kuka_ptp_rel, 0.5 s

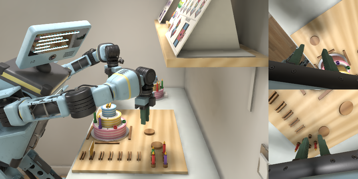R joints 133 19 -93 66 -78 97 -110, 611 -133 166, 0 0 -100, 39 92 0, 26. L joints 136 59 -83 118 108 -105 -74, 421 278 197, 1 0 -100, 71 -71 0, 50. Torso joints 384. Base. Camera 628 -1207 676, -5 95 -32, 100 5 -2

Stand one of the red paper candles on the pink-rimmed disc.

R: PTP_REL {A1 -5.62, A2 -9.07, A3 -2.37, A4 -29.60, A5 -2.85, A6 -2.76, A7 -14.91}
L: PTP_REL {A1 -0.13, A2 0.00, A3 -0.08, A4 0.06, A5 -0.09, A6 0.11, A7 0.02}
SET_torso({t1 0.9})
